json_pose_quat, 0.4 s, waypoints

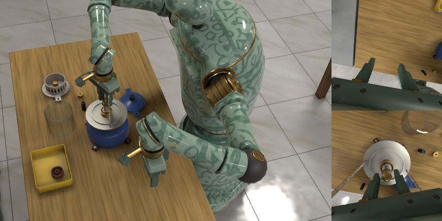R 488 53 190, 0 0 -100, 46 -89 0, 34. L 427 442 270, 0 -1 -100, 2 -100 1, 55. Base. Camera 636 1118 1361, -22 -62 -75, -96 28 5
{"right": {"position": [0.488, 0.053, 0.190], "rotation": [0.001, 0.971, 0.239, -0.002], "gripper": 0.034}, "left": {"position": [0.427, 0.442, 0.270], "rotation": [0.005, 1.000, 0.012, 0.000], "gripper": 0.055}, "base": [0.000, 0.000, 0.000]}

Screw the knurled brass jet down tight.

{"right": {"position": [0.487, 0.053, 0.190], "rotation": [0.001, 0.973, 0.230, -0.003], "gripper": 0.000}}
